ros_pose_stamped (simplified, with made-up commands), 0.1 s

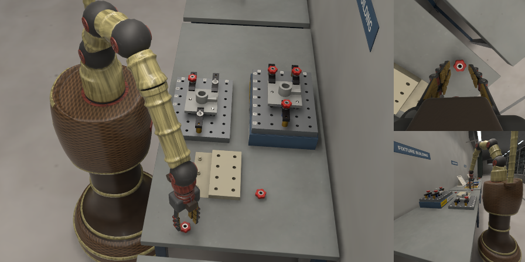R 388 -470 59, 0 1 -100, -75 -66 0, 51. Base. Camera 494 -1280 1427, -5 67 -74, 100 8 0
pose: {position: {x: 0.3885, y: -0.4703, z: 0.0592}, orientation: {x: -0.910, y: 0.414, z: 0.001, w: 0.003}}
gripper: {position: 0.0508}
base: {forward: 0.0000, left: 0.0000, turn_left: 0.000}

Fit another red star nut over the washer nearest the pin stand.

pose: {position: {x: 0.3892, y: -0.4683, z: 0.0593}, orientation: {x: -0.910, y: 0.414, z: 0.001, w: 0.003}}
base: {forward: 0.0001, left: -0.0001, turn_left: 0.000}
